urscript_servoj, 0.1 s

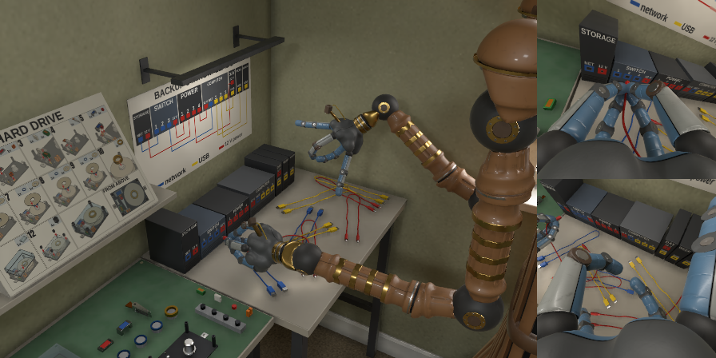R joints -8 0 11 128 23 -84 113, 663 -153 223, 66 37 -66, -9 -83 -55, 25, tips 0 -22 163, 144 0 159, 0 22 163, -144 0 159. L joints 3 -9 1 103 36 -23 118, 735 223 99, 95 -16 -25, 16 -46 87, 0, tips 0 11 178, 10 -1 179, 0 -9 179, -10 1 179. Torso joints 457. Base. Camera -9 1240 1011, 45 -74 -49, -85 -52 0
servoj([-0.1448, 0.0082, 0.1863, 2.2275, 0.4093, -1.4685, 1.9651]) # right
rq_move(223) # right
set_thumb([0.000, -0.022, 0.163]) # right
set_index([0.144, 0.000, 0.159]) # right
set_middle([0.000, 0.022, 0.163]) # right
set_ring([-0.144, 0.000, 0.159]) # right
servoj([0.0485, -0.1599, 0.0190, 1.7982, 0.6198, -0.3973, 2.0576]) # left
rq_move(255) # left
set_thumb([0.000, 0.011, 0.178]) # left
set_index([0.010, -0.001, 0.179]) # left
set_middle([0.000, -0.009, 0.179]) # left
set_ring([-0.010, 0.001, 0.179]) # left
set_torso([0.457])
set_base([0.000, 0.000, 0.0000])

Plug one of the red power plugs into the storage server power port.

servoj([-0.1499, 0.0132, 0.1802, 2.2335, 0.3754, -1.4839, 1.9631]) # right
set_index([0.146, 0.000, 0.158]) # right
set_ring([-0.147, 0.000, 0.157]) # right
servoj([0.0411, -0.1194, 0.0321, 1.6885, 0.5388, -0.2654, 1.9267]) # left
set_thumb([0.000, -0.006, 0.167]) # left
set_index([-0.018, 0.000, 0.160]) # left
set_middle([0.000, 0.018, 0.160]) # left
set_ring([0.016, 0.000, 0.161]) # left
set_base([0.000, 0.000, -0.0002])
